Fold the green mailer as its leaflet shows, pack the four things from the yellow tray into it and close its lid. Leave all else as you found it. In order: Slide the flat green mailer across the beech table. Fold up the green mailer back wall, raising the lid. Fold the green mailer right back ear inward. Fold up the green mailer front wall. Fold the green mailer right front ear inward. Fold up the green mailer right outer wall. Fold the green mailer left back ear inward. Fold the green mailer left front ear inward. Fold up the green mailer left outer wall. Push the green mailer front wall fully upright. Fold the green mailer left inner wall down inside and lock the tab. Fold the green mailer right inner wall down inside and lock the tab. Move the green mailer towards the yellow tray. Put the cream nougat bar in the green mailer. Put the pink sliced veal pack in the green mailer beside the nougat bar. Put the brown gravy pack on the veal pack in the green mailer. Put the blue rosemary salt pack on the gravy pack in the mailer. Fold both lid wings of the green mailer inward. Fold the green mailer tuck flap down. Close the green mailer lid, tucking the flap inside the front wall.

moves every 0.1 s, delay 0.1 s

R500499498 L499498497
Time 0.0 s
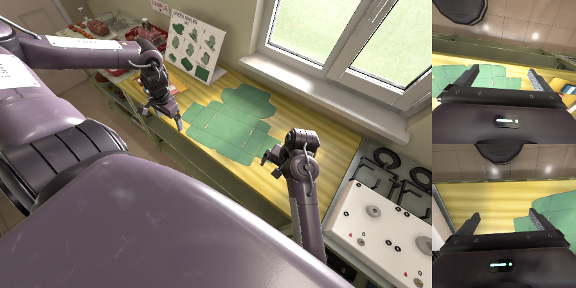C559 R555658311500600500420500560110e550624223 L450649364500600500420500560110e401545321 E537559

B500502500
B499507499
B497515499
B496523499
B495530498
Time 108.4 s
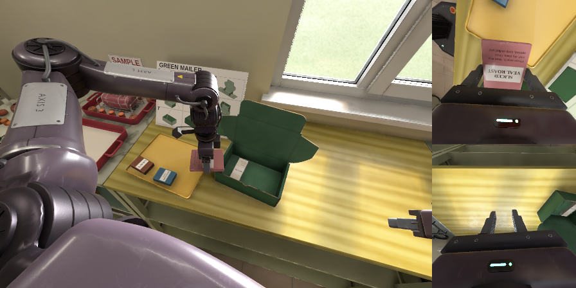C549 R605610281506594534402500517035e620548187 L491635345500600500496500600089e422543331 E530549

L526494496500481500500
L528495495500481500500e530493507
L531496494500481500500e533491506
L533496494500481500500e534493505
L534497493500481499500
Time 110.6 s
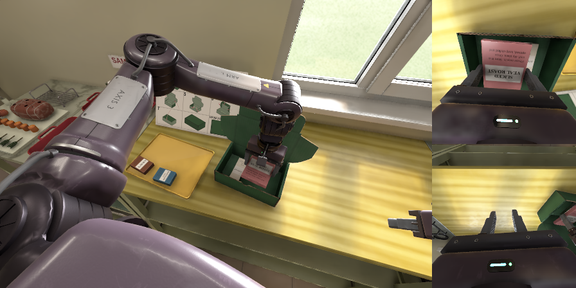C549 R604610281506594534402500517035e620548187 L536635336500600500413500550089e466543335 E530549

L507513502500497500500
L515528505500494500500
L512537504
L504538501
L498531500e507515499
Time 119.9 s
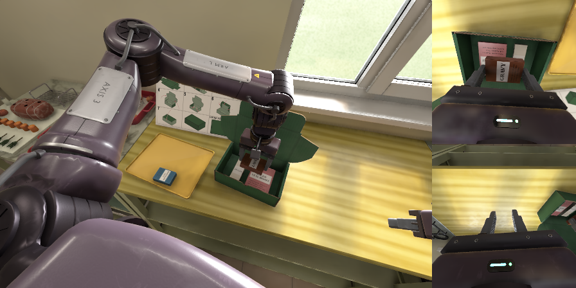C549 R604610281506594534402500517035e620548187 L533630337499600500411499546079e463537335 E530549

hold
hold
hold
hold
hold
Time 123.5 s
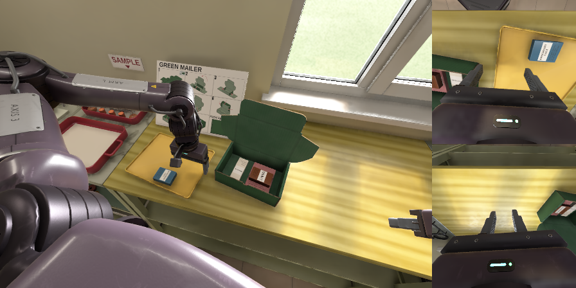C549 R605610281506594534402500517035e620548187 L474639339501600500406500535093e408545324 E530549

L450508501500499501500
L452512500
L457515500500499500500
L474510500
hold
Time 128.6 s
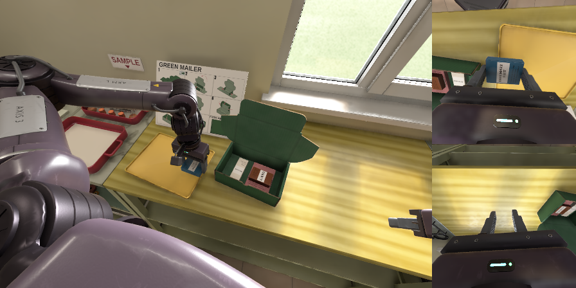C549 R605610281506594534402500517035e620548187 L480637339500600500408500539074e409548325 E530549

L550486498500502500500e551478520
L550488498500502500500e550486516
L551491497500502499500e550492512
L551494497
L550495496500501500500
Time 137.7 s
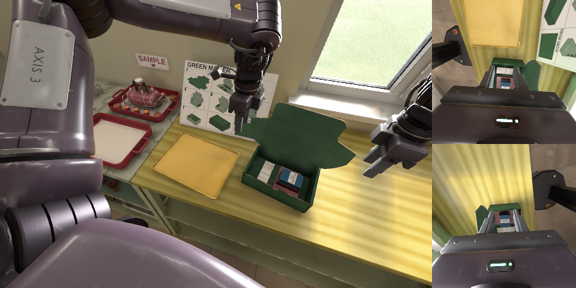C549 R597599315499600499450499414040e602515241 L519598354499600499550501587040e453512325 E530549

R514505537500500500500 L531504537e555514497
R510504533 L529504532e556517494
R505501519 L518501518e538515496
L506499504
hold
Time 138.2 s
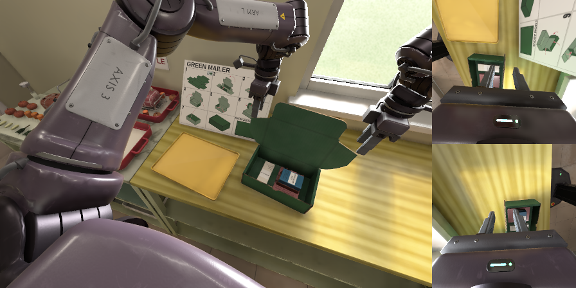C549 R603601332498600498450497414040e589521257 L534601372498600498550502586040e476518322 E530549

hold
L498500499500500500500
hold
R500501500
R499501500
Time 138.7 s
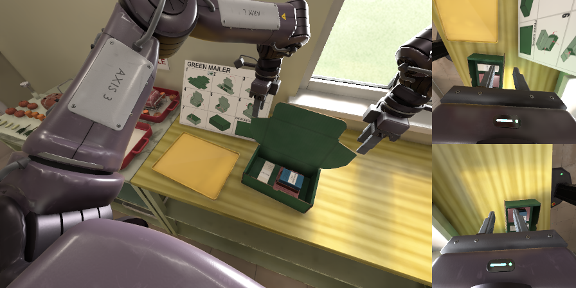C549 R603601332499600499450498414040e590521258 L534601372499600499550502586040e477519323 E530549

hold
hold
hold
hold
R499516497500501500500 L498516498500498500500
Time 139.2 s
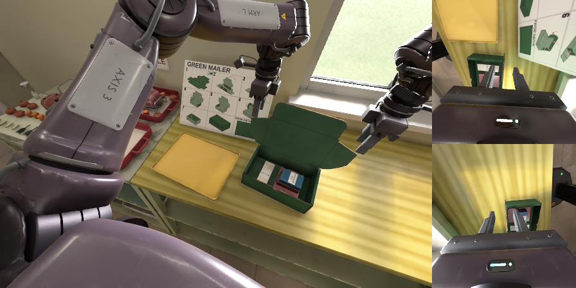C549 R603601332499600499450498414040e589521258 L534601372499600499550502586040e477519322 E530549

R498532496500502500500 L498532497500496500500
R498539497500502500500 L498539497
R499536498 L499535498500499500500e502524511
R498522498 L498521498e503518507
R498506498500500500500 L498506497e504508502
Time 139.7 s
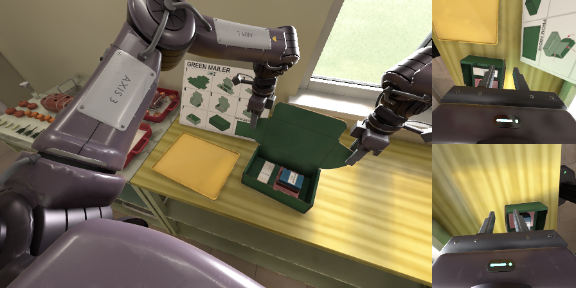C549 R603617332499600498448498415040e594528259 L534616372499600498547502588040e475527327 E530549

Le505504500
R499498497500500500460 L499498498500500500460
L499500499
hold
hold
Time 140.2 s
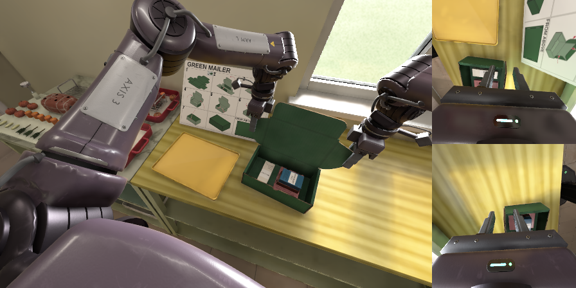C549 R603618332499600498448498415040e594529259 L534618372499600498547502588040e475528328 E530549

hold
hold
hold
hold
hold
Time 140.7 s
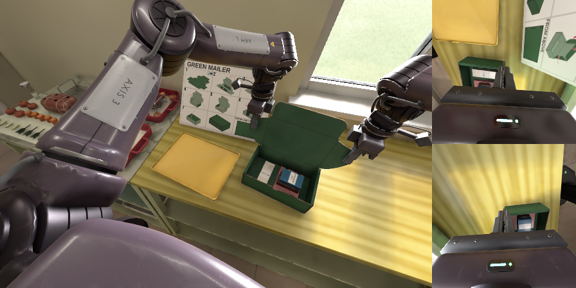C549 R602619332498600498448497415002e594529259 L534618371498600498547502588002e475528328 E530549

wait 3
R499497498 L499499498
R499496498
L498499498
R499498498
hold
hold
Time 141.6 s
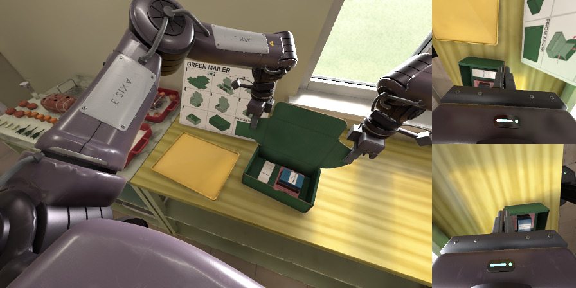C549 R602618331499600498448498415002e594529259 L534618371499600498547502588002e475528328 E530549

R497498496500507500500 L497499495500493500500
R495498493500514500500e502501499 L496499492500486500500
R494498491500518500500e503501498 L496499490500482501500
R493498491500519500500 L496499489500481501500
R493499492500519500500 L497500489500481501500
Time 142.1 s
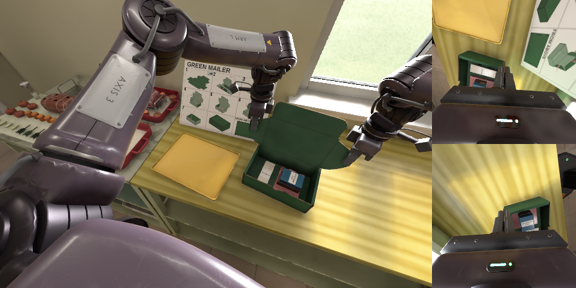C549 R601618329499600498431498427002e596529257 L533617369499600498527502596002e472528329 E530549

R493498493500519500500 L497500490500482501500
R492498494499519500500 L498500490500482501500
R492497494500519500500 L498500490500481501500
R491498494500519500500 L499500490501481501500
R491498495500519500500e498501502 L500499490501481501500e503500499
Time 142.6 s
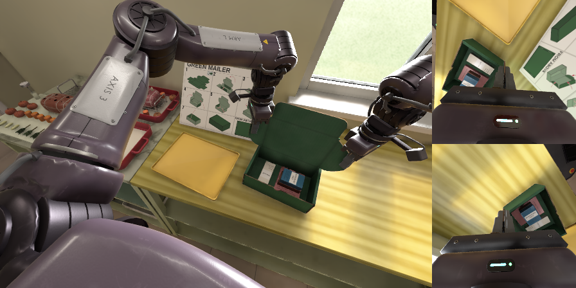C549 R597618326499600498410499456002e599530254 L532618364499600498492502600002e468530331 E530549

R491498496500519500500e496496503 L501500490500482501500e506496497
R491497496500519500500e496498504 L501499490500482501500e506498498
R491498497500519500500e498503504 L502499490501481501500
R491498498500519500500e497502504 L502500491501481501500
R491498498500519500500e494498505 L503500491500482501500e508499498
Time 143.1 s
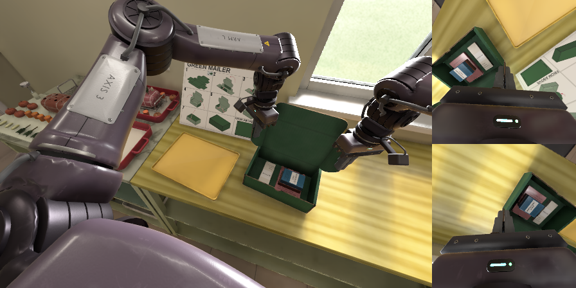C549 R593618325499600499400499491002e600529253 L533617360499600498458501591002e467529331 E530549

R490498499500519500500e495499505 L503500491500482501500e508498497
R490499497503518499500e502503499 L502501490503483499500e500501501
R489501495506516498500e508503493 L501503488507484497500
R489502494508515497500 L500504487509485495500
R488503494510515497500 L500505487509485494500
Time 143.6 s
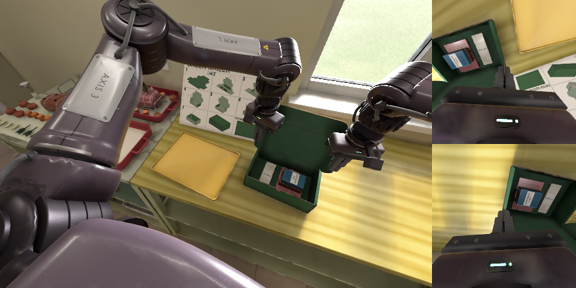C549 R588619324503600504403502524002e601529251 L535618355502600504431499572002e465529331 E530549

R488504495511515497500 L501506488509485493500
R489505496511515497500 L501507489509485492500
R490505496511514498500 L502508490509486492500
R490505496511514498500 L502508490509487491500
R492507495513509496500 L499510491511491491500
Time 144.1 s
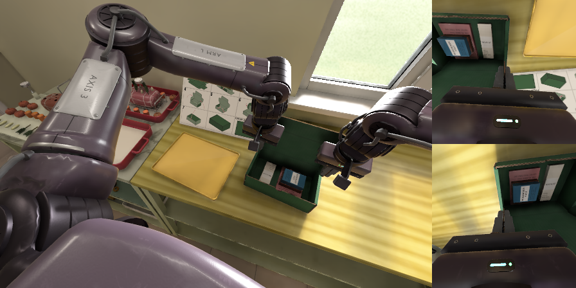C549 R582622322513596523414500551002e607532246 L536622349513597522413500550002e457532333 E530549

R493510492514503493500 L496512492514497491500
R494511491515500492500 L494514492516500492500
R495512491515499491500e509521496 L494515492517501492500e493525506
R496513493515498490500e510532497 L495516494517501492500e492537508
R497514494515498490500e508532497 L496516496517501492500e495536506
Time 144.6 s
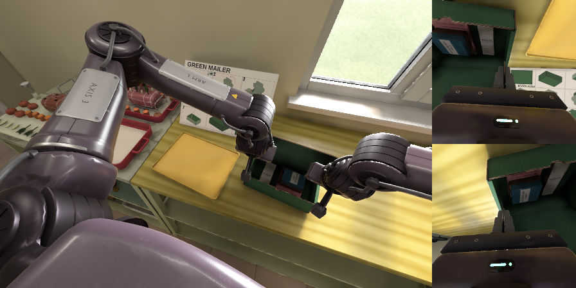C549 R580628319528583548416497554002e611538243 L534628345528583548412503547002e452538336 E530549

R498509496510499494500e504520499 L497511497511501495500e498522503
Re502508499
L499502500
hold
hold
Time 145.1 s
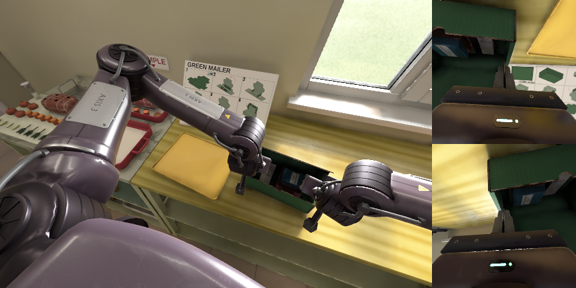C549 R579632318534574558415497553002e614547242 L534631345534574558412502548002e450547337 E530549

hold
hold
R499499500
hold
R499499500
hold
hold
R499500500500500500528
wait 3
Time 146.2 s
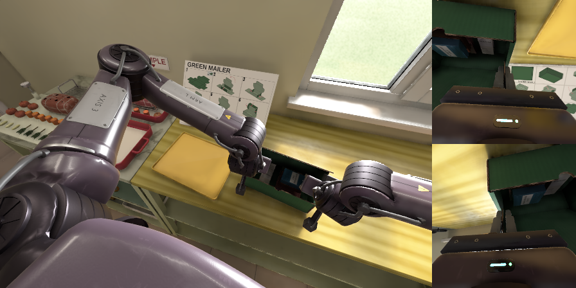C549 R579632319533574558415497553015e614547242 L534631345533574558412502548002e451548338 E530549

hold
hold
R499497497499498498510
R498491490496492494500e504502492
R497485485495487491500e507501488
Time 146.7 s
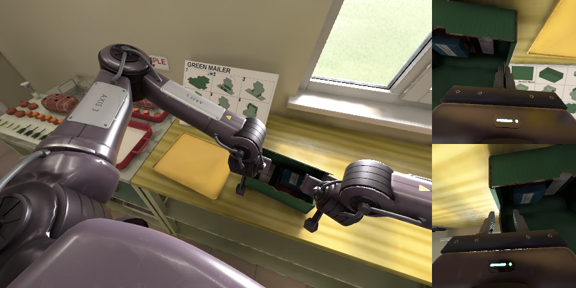C549 R579631318533574558414500550040e613547242 L534631345533574558412502548002e451548338 E530549

R497483483494486490500
R496482484495486490500
R496483485496486490500
R500486486499485491500
R507492488503484494500
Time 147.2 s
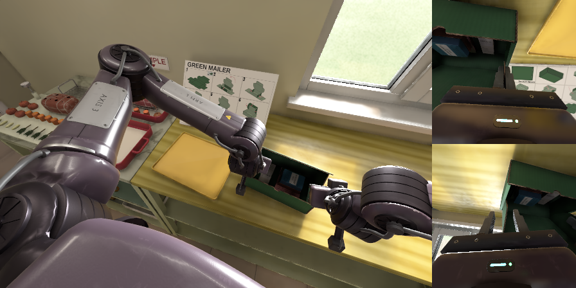C549 R578622309531573561405520524040e616543236 L534631345533574558412502548002e451548338 E530549

R513496489506484496500
R515497490507485497500
R515497491508485498500
R515497492509484498500
R516496492509484497500
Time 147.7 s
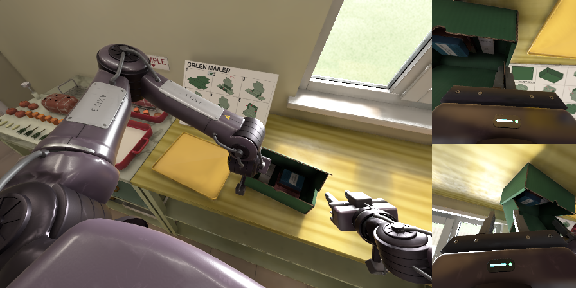C549 R585621304516564575403525499040e623551199 L534631345534574558412502548002e450548338 E530549

R514495494509484497500
R510495496509483497500
R505494498509483497500
R500491501509484498500
R496489503508484498500
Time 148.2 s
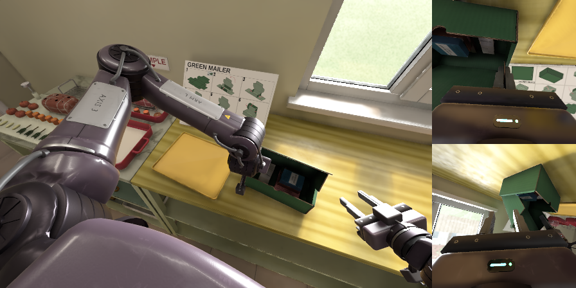C549 R591618302493550586409532474040e616557174 L534631345534574558412502548002e450548338 E530549

R495488504508483497500
R493488505508483497500
R492489505508484498500
R492488505508484498500
R492488505508484498500
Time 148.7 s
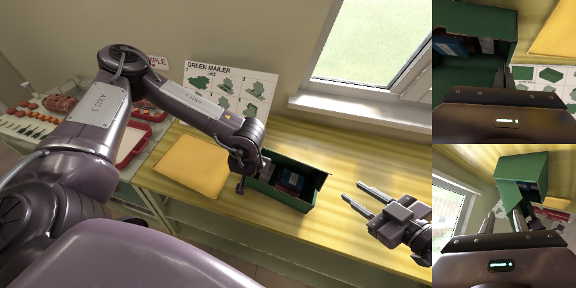C549 R588612305468538587422542453040e615557173 L534631345534574558412502548002e450548338 E530549

R491488504508484498500
R491488504507484498500
R492488504508484498500
R492488504508483498500
R493488503508483498500
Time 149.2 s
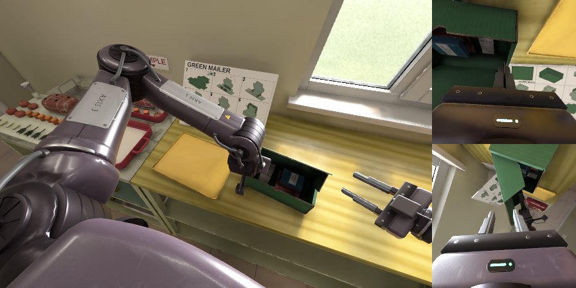C549 R584606307443527578441553439040e618556179 L534631345534574558412502548002e450548338 E530549

R493488503508484498500
R492489503508484498500
R493490503507486498500
R495494502504492498500
hold
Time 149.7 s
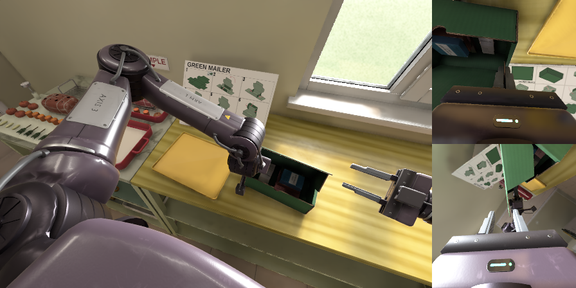C549 R581600309424520562462564433040e621555190 L534631345534574558412502548002e450548338 E530549

hold
R498500500500500500500
R491503504501500500500
R483506508502500499500
R479507509503500498500e503500517
R478507509503500498500
